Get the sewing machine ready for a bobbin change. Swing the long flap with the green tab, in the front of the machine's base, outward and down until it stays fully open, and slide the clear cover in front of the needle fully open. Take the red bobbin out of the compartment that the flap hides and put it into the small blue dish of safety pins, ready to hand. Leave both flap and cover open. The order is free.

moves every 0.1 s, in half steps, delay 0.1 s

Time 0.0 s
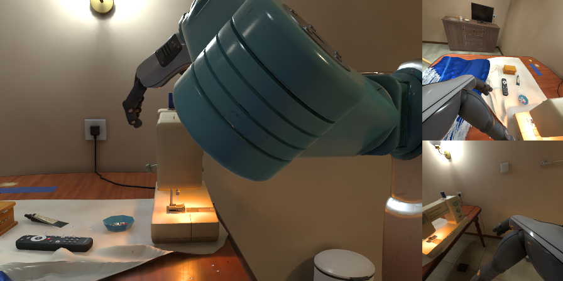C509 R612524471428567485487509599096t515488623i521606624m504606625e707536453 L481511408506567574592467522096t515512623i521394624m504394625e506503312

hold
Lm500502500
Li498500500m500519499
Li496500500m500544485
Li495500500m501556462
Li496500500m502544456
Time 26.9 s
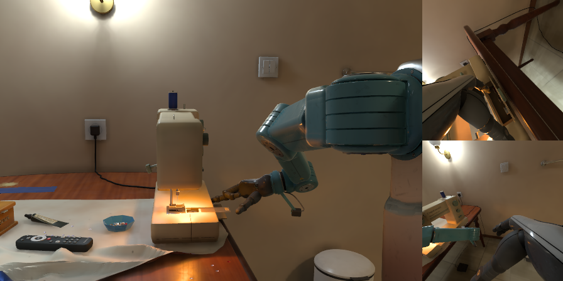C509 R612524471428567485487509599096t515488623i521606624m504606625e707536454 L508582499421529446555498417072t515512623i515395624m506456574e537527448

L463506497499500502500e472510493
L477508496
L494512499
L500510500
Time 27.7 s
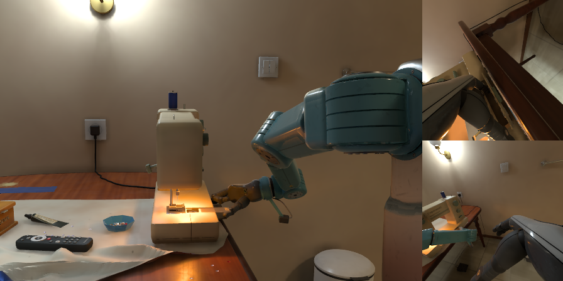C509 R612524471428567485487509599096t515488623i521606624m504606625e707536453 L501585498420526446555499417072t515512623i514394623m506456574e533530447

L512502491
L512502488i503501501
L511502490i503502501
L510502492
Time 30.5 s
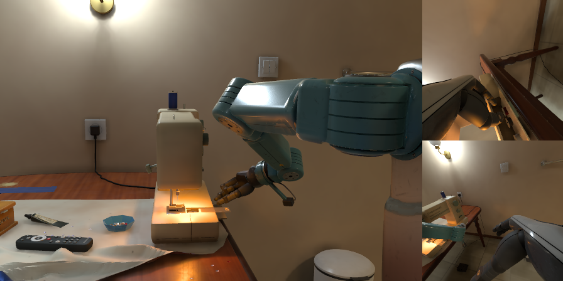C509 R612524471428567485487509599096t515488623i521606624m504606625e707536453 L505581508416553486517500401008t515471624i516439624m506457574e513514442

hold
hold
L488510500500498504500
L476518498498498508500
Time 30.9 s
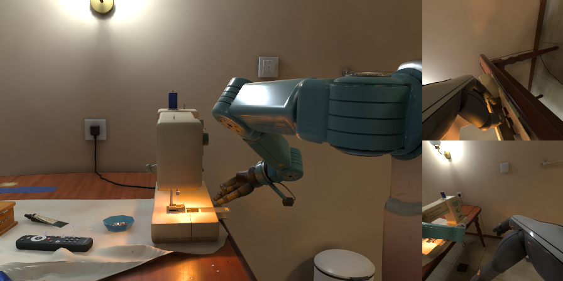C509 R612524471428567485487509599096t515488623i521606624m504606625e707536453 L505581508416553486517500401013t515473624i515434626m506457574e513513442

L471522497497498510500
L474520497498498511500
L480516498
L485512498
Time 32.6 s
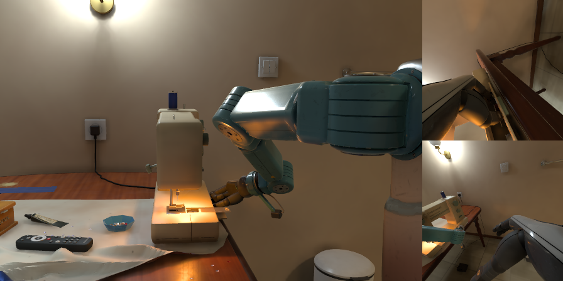C509 R612524471428567485487509599096t515488623i521606624m504606625e707536453 L498586507413546484518500402007t515470624i516439625m506456572e513518442

L506490501i501510497m500500497
L521482503m500500497
L537476503
L541474505m500500497
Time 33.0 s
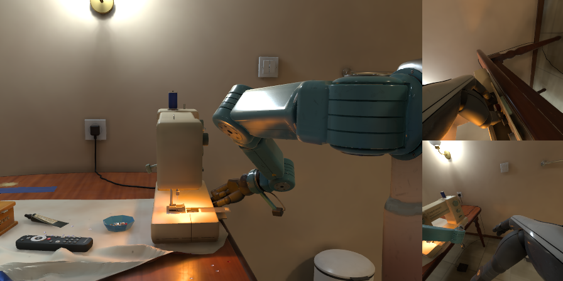C509 R611524471428567485487509599096t515488623i521606624m504606625e707536453 L499584508413546484518500402007t515469624i515439625m506456569e514517443

L536478505
L522488501
Lm500500497
L500500500
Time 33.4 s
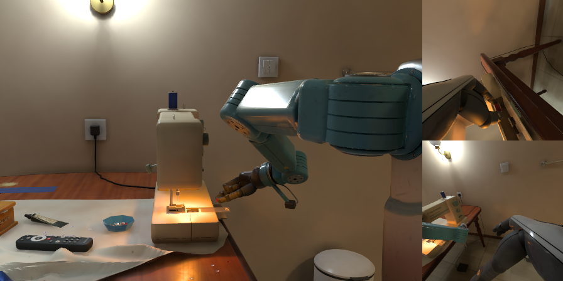C509 R612524471428567485487509599096t515488623i521606624m504606625e707536453 L507580508413546484518500402007t515469624i515439625m506456566e517515444

hold
Lm500499498
L503494495502494497500
L508484482509484489500
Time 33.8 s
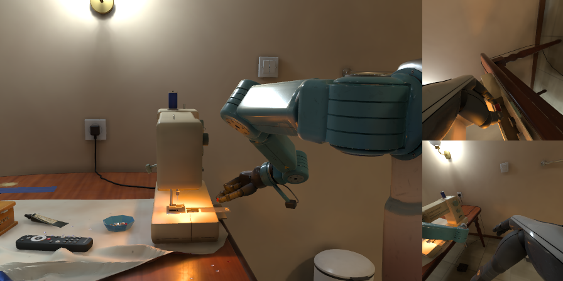C509 R612524471428567485487509599096t515488623i521606624m504606625e707536453 L507580508413546484518500402007t515469624i515439625m507456564e517515444

L516472468516474481500
L521462457522462474500
L523460444527452469500e470486485
L521458436529448466500e464476479
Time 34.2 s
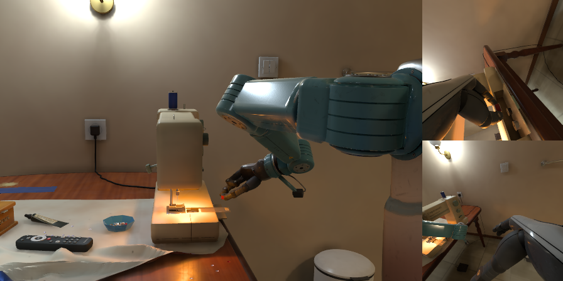C509 R612524471428567485487509599096t515488623i521606624m504606625e707536453 L510575502424559475536507407007t515469624i515439625m507455563e514511443

L520462430529446466500e468458479
L517466427531444467500e470444476
L513474422530444469500e469446473
L508478419530442469500e464440463
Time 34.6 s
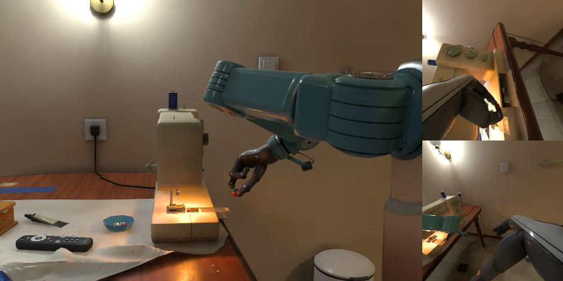C509 R612524471428567485487509599096t515488623i521606624m504606625e707536453 L516568487453582467570512430007t515469624i515439625m507455563e507503438

L504484417529442470500e456456456
L501488415529440470500
L495494414528438472500
L489496415526438476500
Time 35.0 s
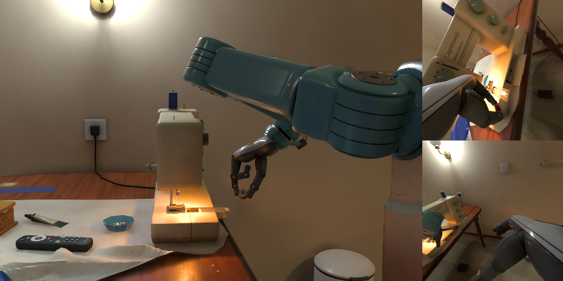C509 R612524471428567484487509599096t515488623i521606624m504606625e707536453 L518565470485596474594505466007t515469624i515439625m507455563e497495429

L486496418525438477500
L482498420524436479500
L475500423524434479500
L471500427522434478500
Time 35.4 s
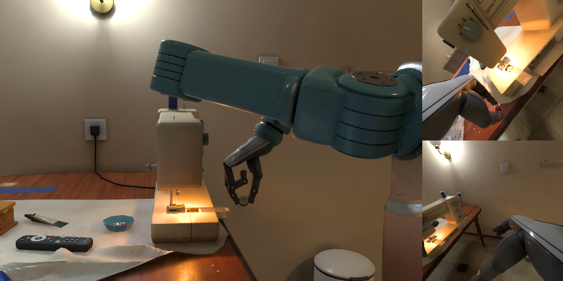C509 R612524471428567485487509599096t515488623i521606624m504606625e707536453 L516564453510599493599491510007t515469624i515439625m507455563e484498413

L467500434521436480500
L463500441520436482500
L457500451517434480500
L452500463513434478500
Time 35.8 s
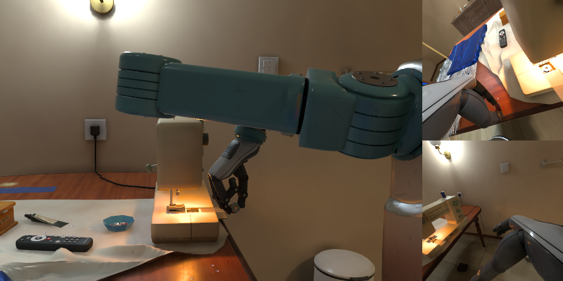C509 R612524471428567485487509599096t515488623i521606624m504606625e707536453 L509564440522596518581472551007t515469624i515439625m507455563e474504391

L447500476509434477500
L442502489504436477500
L434502501501436475500
L429502510500436472500
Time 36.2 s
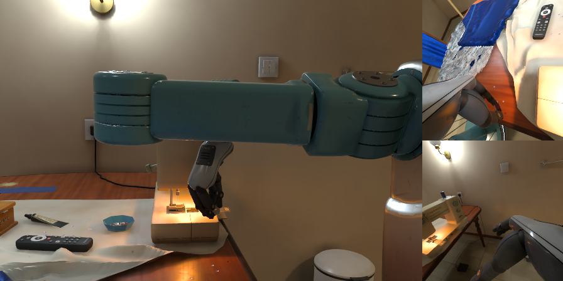C509 R612524471428567485487509599096t515488623i521606624m504606625e707536454 L498564435525590537542456579007t515469624i515439625m507455563e472510373

L427502518498436471500
L425504526499438469500
L423506534499438469500
L423506536501438470500
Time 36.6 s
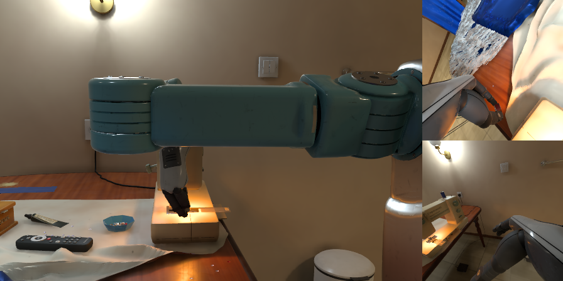C509 R612524471428567485487509599096t515488623i521606624m504606625e707536454 L483564439524585547491453588007t515469624i515439625m507455563e472512369

L426506540503438471500
L427506541504436470500
L431510543505436471500
L436512546506436474500e499496537
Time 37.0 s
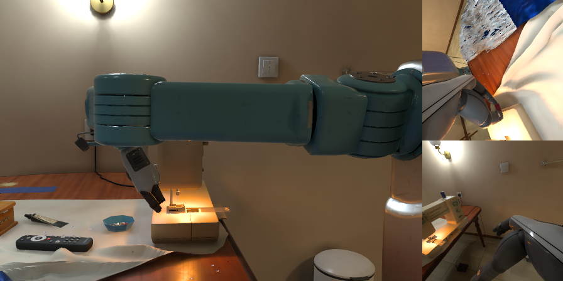C509 R612524471428567485487509599096t515488623i521606624m504606625e707536454 L467565448519579558443461572007t515469624i515439625m507455563e472511375

L441514549506436474500e502496540
L445514554508436475500e504502541
L452518558508436475500
L461520558508434475500
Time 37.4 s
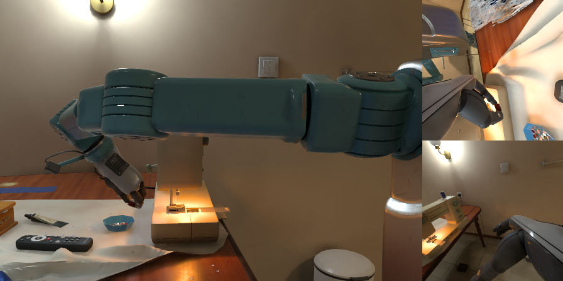C509 R612524471428567485487509599096t515488623i521606624m504606625e707536453 L454568459505574567410474535007t515469624i515439625m507455563e472511384

L467520560506436474500
L473518558505442475500
L480516551505452480500
L486512536505464487500
